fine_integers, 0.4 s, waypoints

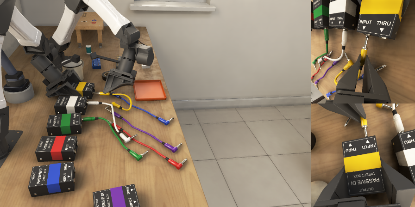R 229 27 22, 58 -3 -81, -3 -100 1, 65. L 327 14 30, -29 -59 -75, 2 78 -62, 12. Camera 481 -829 548, 5 83 -56, 100 -2 5
22863,2679,2236,29704,-448,9591,6473,32733,1377,3036,-1618,-27070,9378,1150

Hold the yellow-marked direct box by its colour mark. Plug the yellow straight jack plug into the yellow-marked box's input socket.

22879,2680,2232,29698,-469,9605,5473,32226,1404,3095,-1730,-27151,9512,149
